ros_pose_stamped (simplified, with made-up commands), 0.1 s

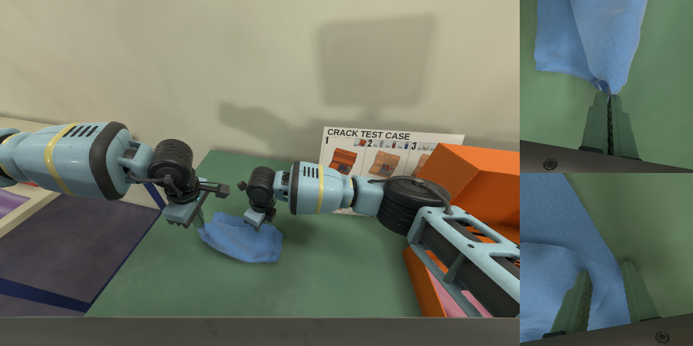R 449 0 14, 2 2 -100, 85 -53 1, 30. L 391 165 130, 0 1 -100, -97 25 1, 2. Base. Head 0 44. Camera 148 0 550, 72 0 -70, 0 -100 0
right_pose: {position: {x: 0.4495, y: -0.0003, z: 0.0139}, orientation: {x: -0.875, y: -0.483, z: -0.014, w: 0.004}}
right_gripper: {position: 0.0302}
left_pose: {position: {x: 0.3908, y: 0.1647, z: 0.1302}, orientation: {x: -0.614, y: 0.790, z: 0.004, w: 0.001}}
left_gripper: {position: 0.0017}
base: {forward: 0.0000, left: 0.0000, turn_left: 0.000}
head: {pan: 0.001, tilt: 0.769}

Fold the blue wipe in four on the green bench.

right_pose: {position: {x: 0.4469, y: 0.0014, z: 0.0129}, orientation: {x: -0.875, y: -0.483, z: -0.014, w: 0.003}}
right_gripper: {position: 0.0202}
left_gripper: {position: 0.0001}
head: {pan: 0.001, tilt: 0.770}
